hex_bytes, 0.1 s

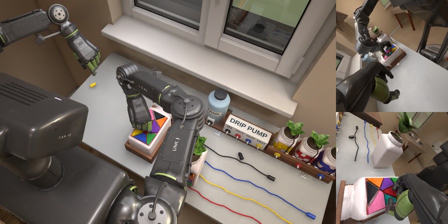R -92 918 495, -1 100 0, 35 0 -94, 11, tips 17 28 107, 18 66 108, 6 43 75, -10 40 66, -22 39 59. L -311 808 677, 0 100 0, -77 0 64, 22, tips 15 -21 124, 15 -73 126, 6 -44 74, -9 -40 66, -21 -39 59. Base. Camera 1032, 0 86 51, 100 0 0

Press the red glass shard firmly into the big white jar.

7FD804810800800800E188008008008008008008008008008008008008008008008067FE7FD800800800C41800800800800800800800800800800800800800800800800800800
